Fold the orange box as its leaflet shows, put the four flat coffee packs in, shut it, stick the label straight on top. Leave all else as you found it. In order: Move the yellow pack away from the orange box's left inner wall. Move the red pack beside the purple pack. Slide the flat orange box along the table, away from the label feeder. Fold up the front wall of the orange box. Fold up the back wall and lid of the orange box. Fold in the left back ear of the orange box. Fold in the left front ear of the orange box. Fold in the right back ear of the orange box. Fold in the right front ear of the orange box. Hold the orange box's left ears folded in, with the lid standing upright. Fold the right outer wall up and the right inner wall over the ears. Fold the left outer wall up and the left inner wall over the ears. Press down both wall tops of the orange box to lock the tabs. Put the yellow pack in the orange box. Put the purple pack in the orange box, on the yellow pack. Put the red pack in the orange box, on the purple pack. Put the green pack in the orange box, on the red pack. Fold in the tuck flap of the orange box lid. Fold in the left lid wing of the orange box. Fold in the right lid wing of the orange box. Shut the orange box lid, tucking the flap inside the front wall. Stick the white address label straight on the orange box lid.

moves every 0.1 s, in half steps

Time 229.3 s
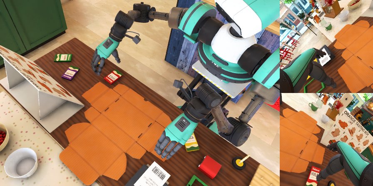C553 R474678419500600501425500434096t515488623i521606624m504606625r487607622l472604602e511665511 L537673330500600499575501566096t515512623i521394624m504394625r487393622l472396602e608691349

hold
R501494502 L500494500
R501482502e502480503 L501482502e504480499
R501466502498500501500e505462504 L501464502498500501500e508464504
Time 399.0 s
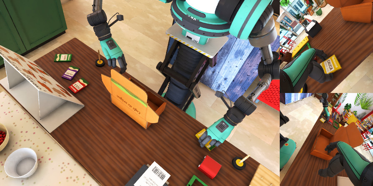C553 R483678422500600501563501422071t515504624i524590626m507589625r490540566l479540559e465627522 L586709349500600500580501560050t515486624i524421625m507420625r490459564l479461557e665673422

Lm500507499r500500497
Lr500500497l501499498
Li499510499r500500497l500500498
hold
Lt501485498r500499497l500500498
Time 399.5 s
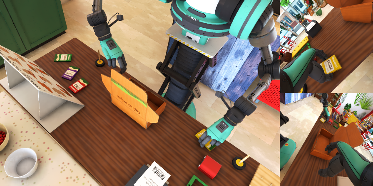C553 R483678422500600501563501422071t515504624i524590626m507589625r490540566l479540559e465627522 L586709349500600500580501560050t515486624i524421625m507421625r490460559l479461554e665673422

L502472499
L502418499
L498368497i500509499r500499498l500499499
L496350501500502500500
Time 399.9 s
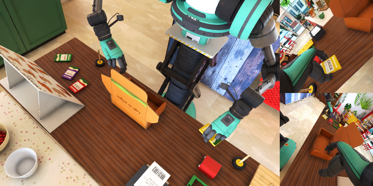C553 R483678422500600501563501422071t515504624i524590626m507589625r490540566l479540559e465627522 L586692349500600500580500560050t515486624i524422625m507421625r490458557l479460552e666671417

L474370509500518500500
L439408526502544499500
L409452539502564499500m499506499r499499499l500499499e462476414
L396482545501574502500e448484422
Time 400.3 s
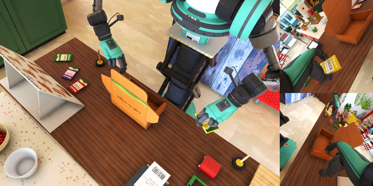C553 R483678422500600501563501422071t515504624i524590626m507589625r490540566l479540559e465627522 L576677353501600499593499538050t515486624i524422625m507421625r490458556l478459551e662665401

L391500548501578502500e432494431
L389506549501580502500e414500437
L389506552501580502500e396506446
L387506553502580503500
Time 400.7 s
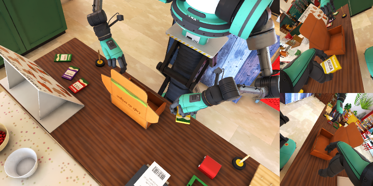C553 R483678422500600501563501422071t515504624i524590626m507589625r490540566l479540559e465627522 L552678364501600500597499478050t515486624i524422625m506421625r490457556l478458551e645665388

L384508559501574504500
L378510568500562503500
L377512579500546503500
L379512585500530500500
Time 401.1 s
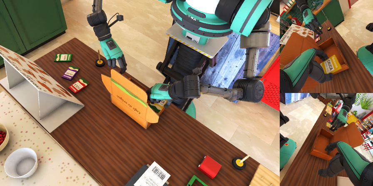C553 R483679422500600501563501422071t515504624i524590626m507589625r490540566l479540559e465627522 L528681378501600500581499442050t515486624i524422625m506421625r490457556l478458551e621665383

L388526583498518501500
L400550577500514503500
L430584556500510503500
L465618530t502485498i499509499
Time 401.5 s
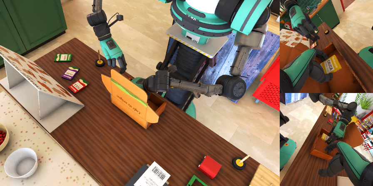C553 R483679422500600501563501422071t515504624i524590626m507589625r490540566l479540559e465627522 L510693391501600500575499434050t515486624i524422625m506421625r490457556l478458551e604667388

L492620509
L503592500
L503550500
L503520500
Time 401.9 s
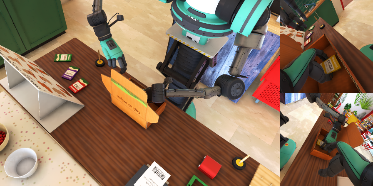C553 R483678422500600501563501422071t515504624i524590626m507589625r490540566l479540559e465627522 L510709391500600500576500435050t515486624i524422625m506421625r490457556l478458551e605671392

L500504500
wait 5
L502500499
hold
hold
hold
